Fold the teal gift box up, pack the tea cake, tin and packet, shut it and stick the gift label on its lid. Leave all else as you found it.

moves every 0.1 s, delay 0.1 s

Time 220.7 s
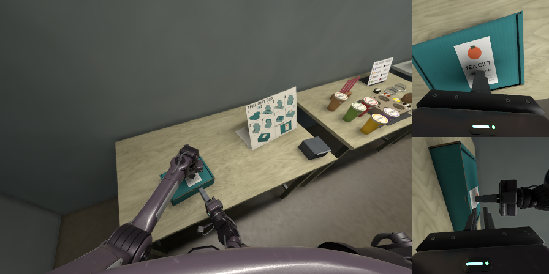C551 R494689322450514585493401512014e577625244 L482697342498600502598501518000e452621258

hold
L499508500
hold
hold
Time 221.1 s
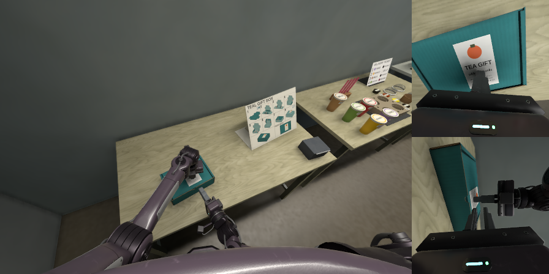C550 R494689323450514585493401512014e577625245 L482698343498600502598501518000e452621260

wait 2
L499506500
L499500500e496500501
L500493499
L505492491
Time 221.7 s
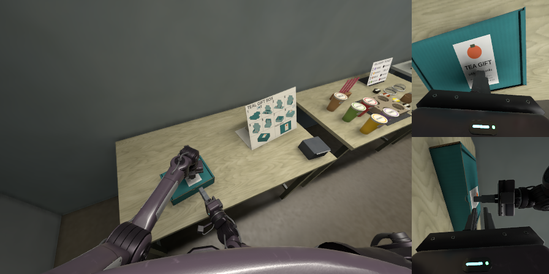C551 R494689323450514585493401512014e577625244 L482697342498600502598502518000e451621259

L510496482
L507506485
L502513494
L499510500
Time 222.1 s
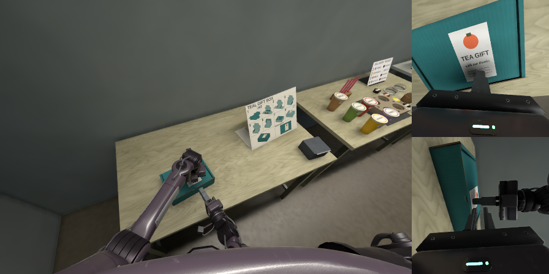C551 R494689322450514585493401512014e577625244 L485698337498600502598501518000e451623255

hold
hold
hold
hold
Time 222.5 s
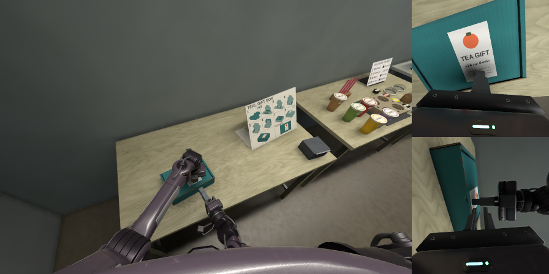C551 R494689323450514585493401512014e577625245 L485698338498600502598501518000e451623256

hold
R510489503500500500540 L495486497
R520478506500500500540 L489467493500500500540
R524476506501500500540 L477466484501500500540
R524479503501500500540e527486506 L465479473501500500540
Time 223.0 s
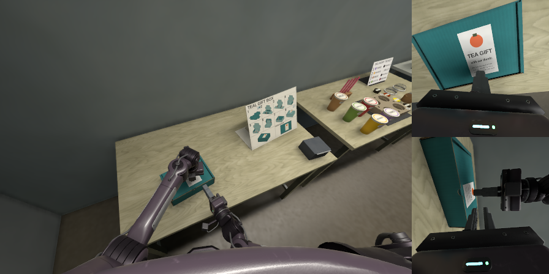C551 R499683324450514585493401512015e584623244 L482689335498600502598501518000e450624251

R522483503500500500539 L458488469500500500540
R517487504 L458493470500500500540
R509493503 L460495473500500500528
R503497501 L463496475
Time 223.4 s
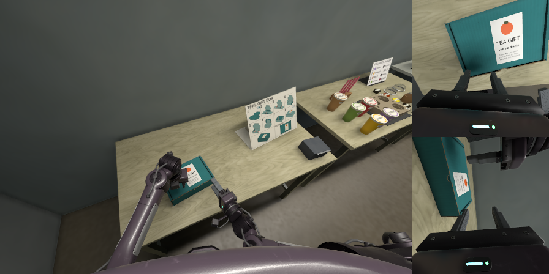C551 R508677326450514585492401512055e594617247 L464685323499600503598501518054e444628236

R500499500 L467496477
L470496478
L473496480
L478497484
